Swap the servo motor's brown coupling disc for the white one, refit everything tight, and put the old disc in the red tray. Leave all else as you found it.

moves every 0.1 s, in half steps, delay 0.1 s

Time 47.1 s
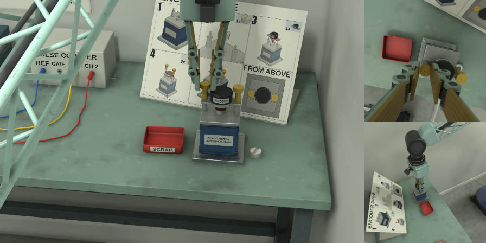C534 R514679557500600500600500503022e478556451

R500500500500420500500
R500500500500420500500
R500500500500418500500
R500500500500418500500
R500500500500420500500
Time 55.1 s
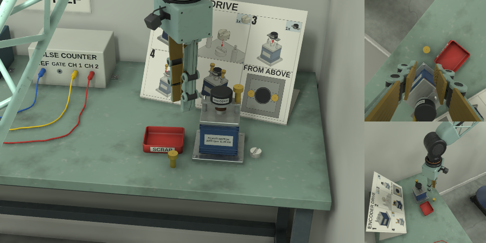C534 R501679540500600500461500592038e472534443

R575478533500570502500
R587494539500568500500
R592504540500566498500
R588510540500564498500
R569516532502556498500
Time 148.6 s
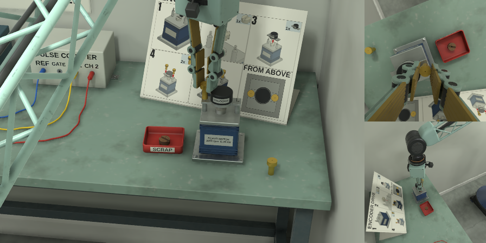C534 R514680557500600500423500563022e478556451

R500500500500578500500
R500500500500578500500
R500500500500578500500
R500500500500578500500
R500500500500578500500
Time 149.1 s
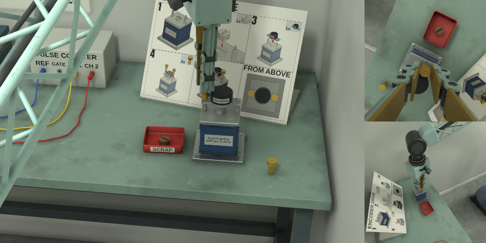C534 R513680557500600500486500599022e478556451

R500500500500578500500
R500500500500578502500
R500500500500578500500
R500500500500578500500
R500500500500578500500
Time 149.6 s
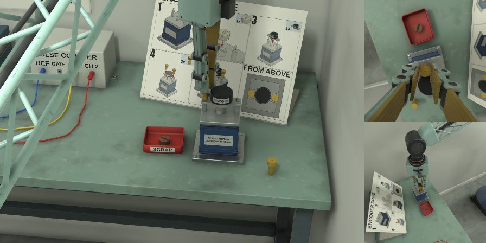C534 R514680557500600500556500583022e478556451

R500500500500578500500
R500500500500578500500
R500500500500578500500
R500500500500578500500
R500500500500572500500
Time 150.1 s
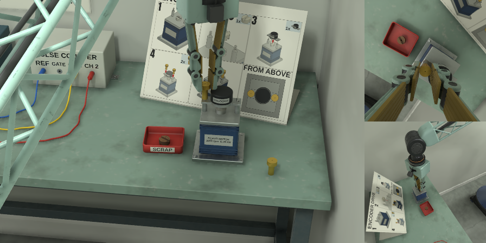C534 R514680557500600500597500524022e478557451

R500500500500546500500
hold
hold
hold
R500500500500496500510
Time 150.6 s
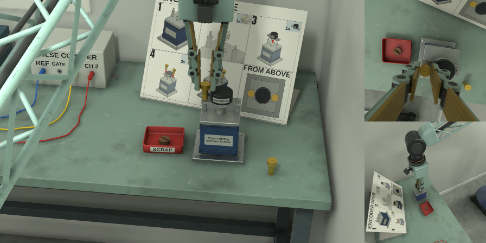C534 R514680557500600500599500489022e478557451

R500500500500488500500
R500500500500462500500
R500500500500436500500
R500500500500424500500
R500500500500422500500
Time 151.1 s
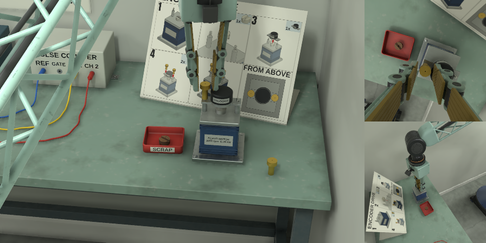C534 R514680557500600500597500523033e478557451

R500500500500422500500
R500500500500422500500
R500500500500422500500
R500500500500422500500
R500500500500422500500
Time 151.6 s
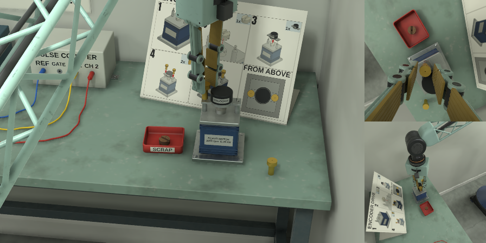C534 R514680557500600500562500578033e478556451

R500500500500422500500
R500498500500422500500
R500500500500422500500
R500500500500422500500
R500500500500422500500
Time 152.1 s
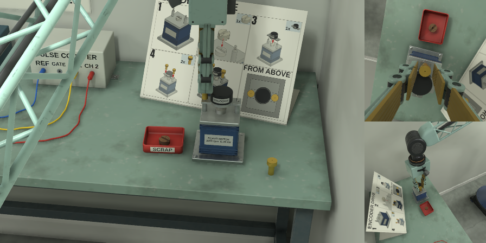C534 R514680557500600500493500600033e478556451

R500500500500422500500
R500500500500422500500
R500500500500422500500
R500500500498422500500
R500500500500422500500
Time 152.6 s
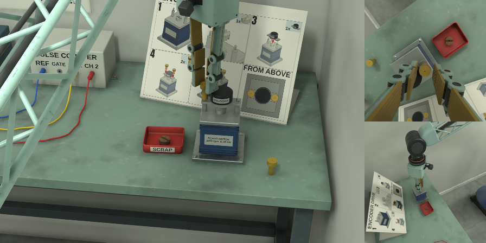C534 R513680557500600500428500569033e478556451

R500500500500422500500
R500500498500422500500
R500500500500422500500
R500502500500422500500
R500500500500422500500
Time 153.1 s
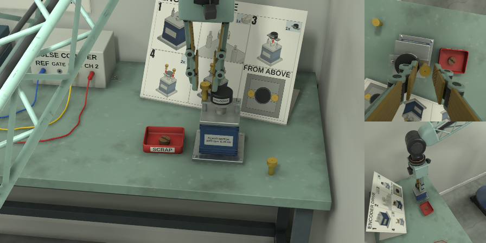C534 R513680557500600500400500503033e478556451

R500500500500422500500
R500500500500422500500
R500500500500422500500
R500500500500422500500
R500500500500422500500
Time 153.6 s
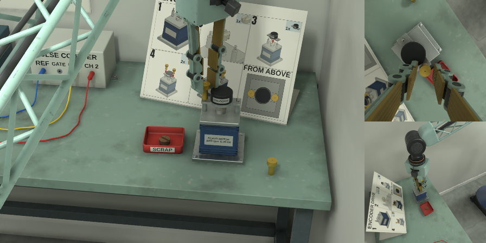C534 R514680557500600500424500435033e478557451

R500500500500422500500
R500500500500422500500
R500500500500422500500
R500500500500422500500
R500502500500422500500
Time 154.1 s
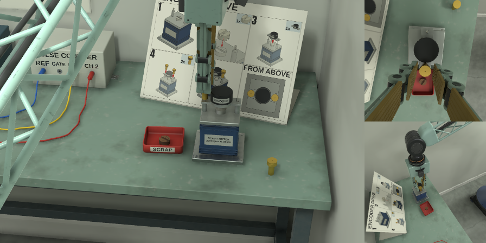C534 R514680557500600500495500400033e478557451

R500500500500422500500
R500500500500422500500
R500500500500422500500
R500500500500428500500
R500500500502454500500
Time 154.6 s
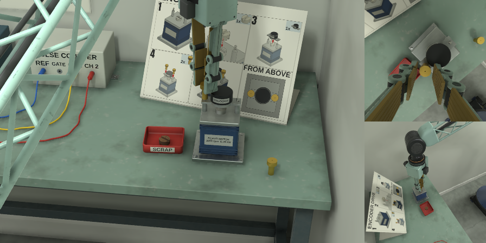C534 R514680557500600500558500418033e478557451

hold
hold
hold
hold
hold
hold
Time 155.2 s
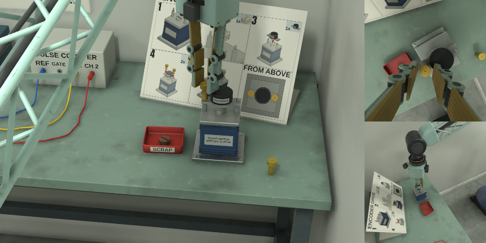C534 R514680557500600501573500432033e478556451

R500498500
hold
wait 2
R500500500498502500467
R500500500500512500500
R500500502500538500500
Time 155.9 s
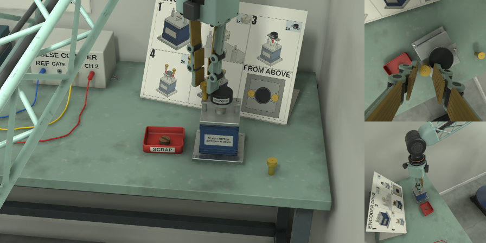C534 R514679557500600500572500430029e478556451

R500500500500564500500
R498500500500576500500
R500500500500578500500
R500500500500578500500
R500500500500578500500
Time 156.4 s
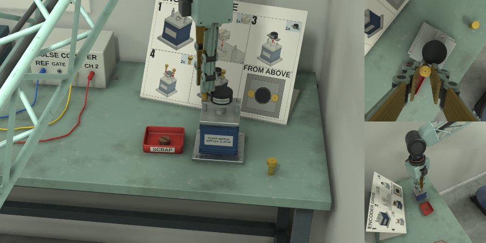C534 R514680557500600500518500402022e478556451

R498500502500578500500
R498500502500578500500
R500500500500578500500
R500500500500580500500
R500500500500578500500
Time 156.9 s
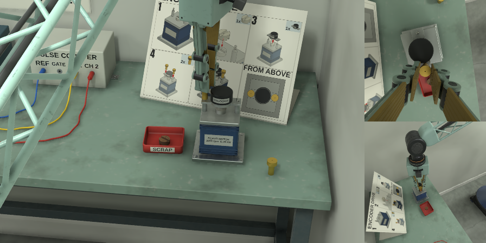C534 R514680557500600500447500415022e478556451

R498500502500578500500
R500500502500578500500
R500500502500578500500
R500500502500578500500
R500500502500578500500
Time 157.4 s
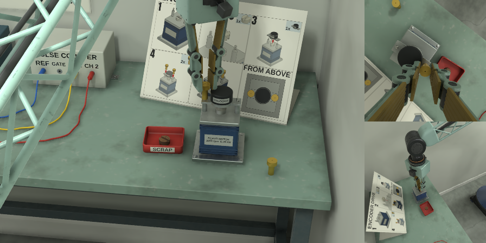C534 R514680557500600500404500473022e478557451

R500500502500578500500
R500500502502578500500
R500500502502578500500
R500500502500578500500
R500500502500578500500
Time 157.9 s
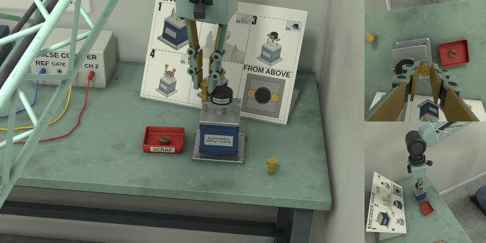C534 R514680557500600500410500544022e478557451

R500500502500578500500
R500500500502578500500
R500500500502578500500
R500500500500578500500
R500500502500578500500
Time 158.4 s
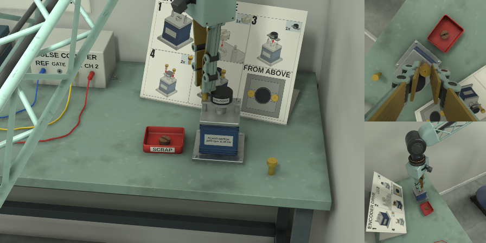C534 R514680557500600500463500593022e478556451

R500500502500578500500
R500500500500578500500
R500500500500578500500
R500500500500580500500
R500500500500580500500
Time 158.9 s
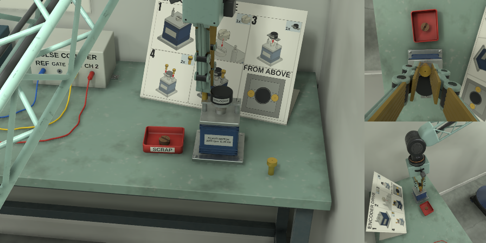C534 R514680557500600500535500594022e478557451

R500500500500578500500
R500500500500578500500
R500500500500578500500
R500500500500578500500
R500500500500578500500
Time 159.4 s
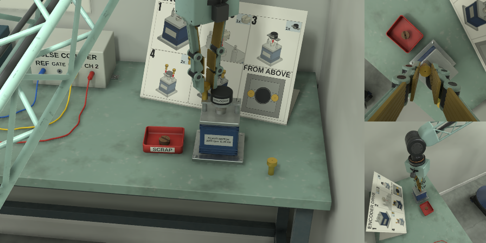C534 R514680557500600500589500545022e478557451

R500500500500578500500
R500500500500572500500
R500500500500546500500
hold
hold
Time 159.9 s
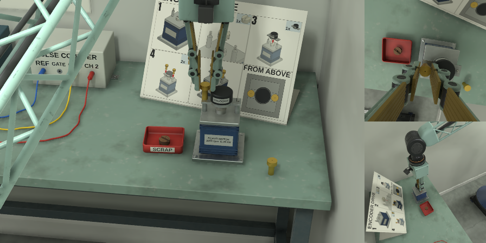C534 R514680557500600500599500490022e478557451

hold
R500500500500496500510
R500500500500488500500
R500500500500462500500
R500500500500436500500
R500500500500424500500
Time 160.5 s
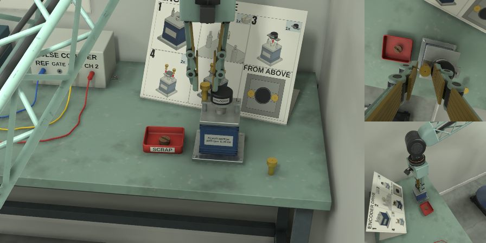C534 R514680557500600500600500503032e478557451

R500500500500422500500
R500500500500422500500
R500500500500422500500
R500500500500422500500
R500500500500422500500
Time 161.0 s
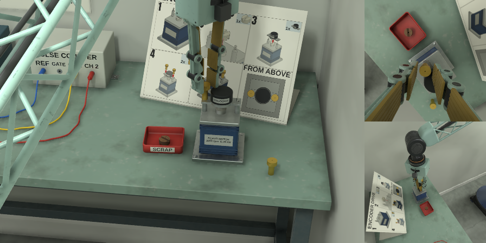C534 R514680557500600500573500569032e478557451

R500500500500422500500
R500498500500422500500
R500498500500422500500
R500500500500422500500
R500502500500422500500
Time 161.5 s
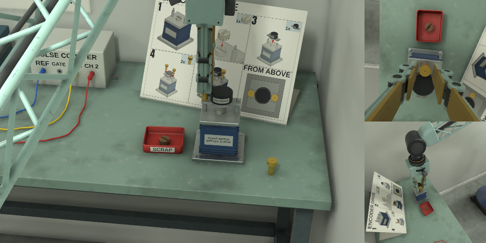C534 R514680557500600500508500600032e478556451

R500500500500422500500
R500498500500422500500
R500500500500422500500
R500500500500422500500
R500500500500422500500
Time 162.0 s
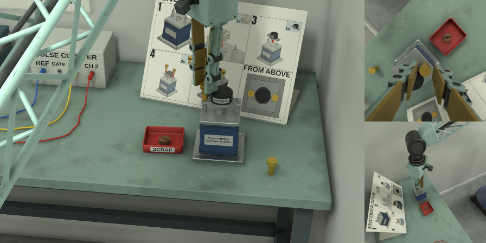C534 R514680557500600500433500574032e478556451

R500500500500422500500
R500500500500422500500
R500500500500422500500
R500500500500422500500
R500500500500422500500
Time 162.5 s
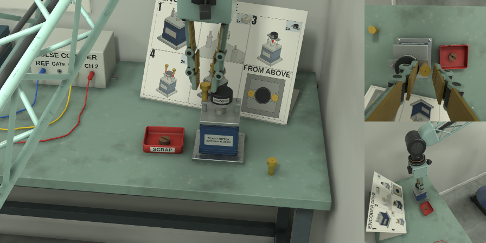C534 R514680557500600500401500517032e478556451

R500500500500422500500
R500500500500422500500
R500500500500422500500
R500502500500422500500
R500500500500422498500
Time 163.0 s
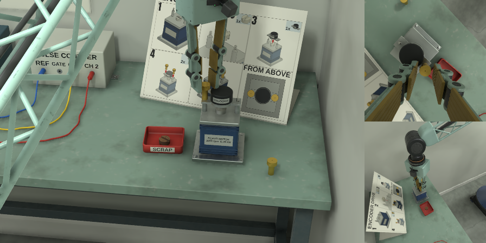C534 R514680557500600500416500446032e478557451

R500500500500422498500
R498500500500422500500
R500500500500422500500
R500500500500422500500
R500500500500424500500
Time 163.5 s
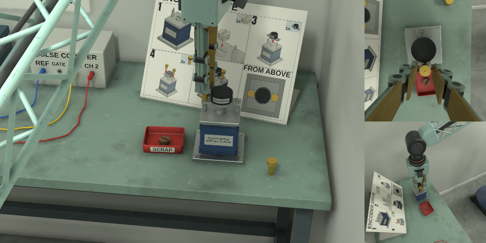C534 R514680557500600500474500403032e478556451

R500498500500422500500
R500500502500422500500
R500500500500422500500
R500500500500422500500
R500500500500428500500
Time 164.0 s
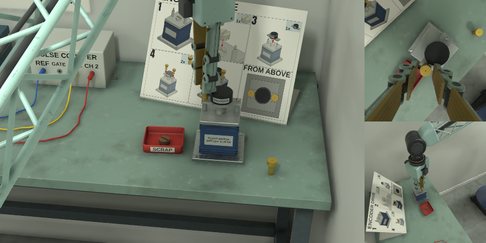C534 R513680557500600500545500411032e478556451

R500500500500454500500
hold
R500500500
hold
R500500500500502500468
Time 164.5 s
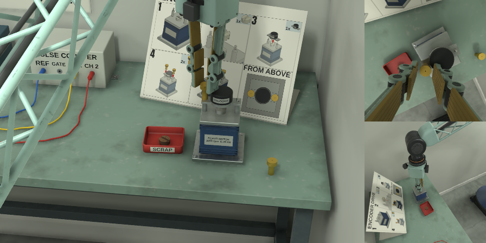C534 R513680557500600500573500432032e478556451

R500500500500504500500
R500500500500512500500
R500500502500536500500
R500500502500564500500
R500500500500578500500
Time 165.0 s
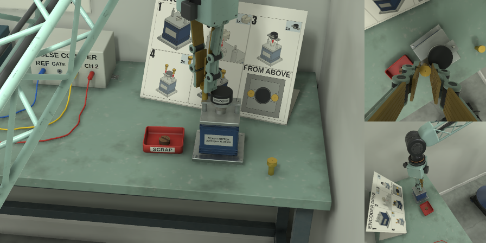C534 R514680557500600500559500419022e478557451

R500500500500580500500
R500500500500578500500
R500500500500578500500
R500500500500578500500
R500500500500578500500
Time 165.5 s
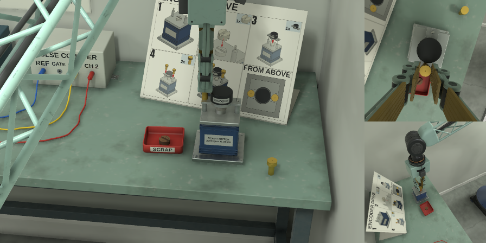C534 R514680557500600500488500401022e478557451

R500500500500578500500
R500500500500578500500
R500500500500578500500
R500500500500578500500
R500500500500578500500
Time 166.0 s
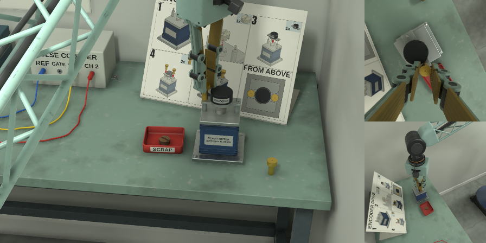C534 R514680557500600500425500434022e478557451

R500500500500578500500
R500500500500578500500
R500500500500578500500
R500500500500578500500
R500500500500578500500
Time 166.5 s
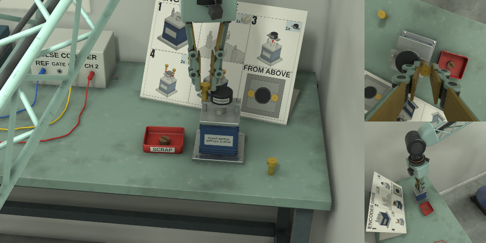C534 R514680557500600500400500501022e478557451

R500500500500580500500
R500500500500578500500
R500500500500578500500
R498500500500578500500
R498500500500578500500
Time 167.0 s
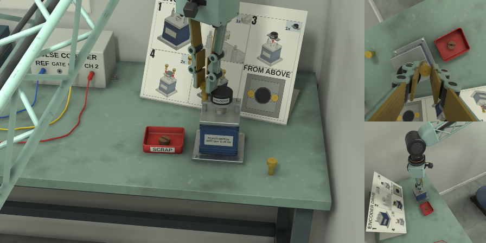C534 R514680557500600500427500569022e478557451

R500500500500578500500
R500500500500578500500
R500500500500578500500
R498500500500578500500
R498500500500578500500
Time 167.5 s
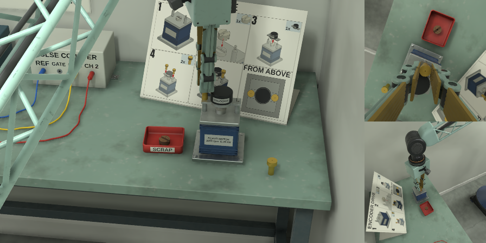C534 R514680557500600500492500600022e478556451

R498500500500578500500
R500500500500578500500
R500500502500578500500
R500500502500578500500
R498500502500578500500
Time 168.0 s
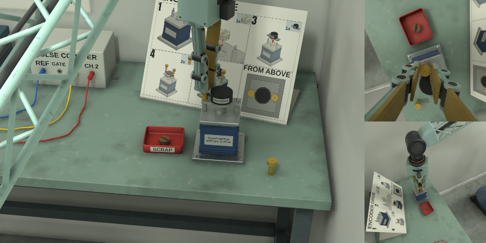C534 R514680557500600500561500579022e478557451

R500500502500578500500
R500500502500578500500
R500500502500580500500
R500500502502578500500
R500500502502572500500
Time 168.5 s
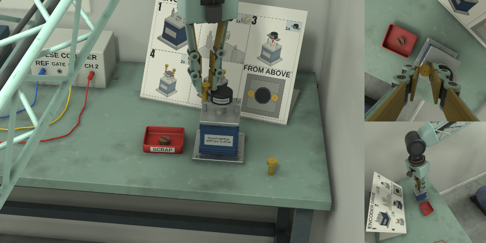C534 R514680557500600499599500517022e478557451

R500500502502546500500
hold
R500500502500502500500
hold
hold
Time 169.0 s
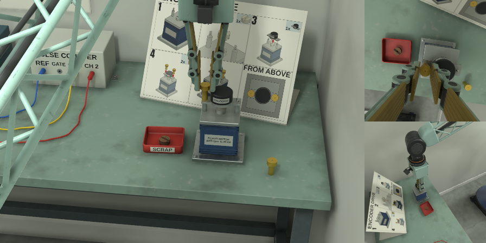C534 R514680557500600500599500489022e478557451

R500500502500496500510
R500500502500486500500
R500500500500460500500
R500500498500434500500
R500500500502420500500
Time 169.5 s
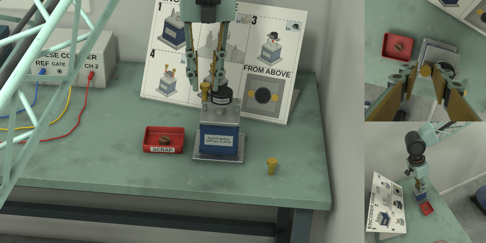C534 R513680557500600500599500517032e478557451

R500500500500418500500
R500500500500418500500
R500500500500418500500
R500500500500418500500
R500498500500418500500
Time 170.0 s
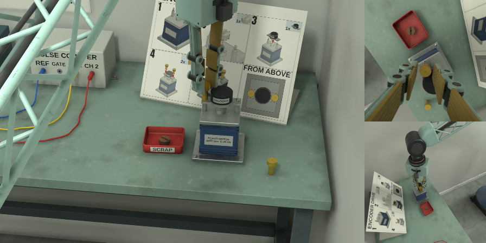C534 R514680557500600500565500576032e478557451

R500500500500420500500
R500500500500420500500
R500500500500420500500
R500500500500418500500
R500498500500418500500
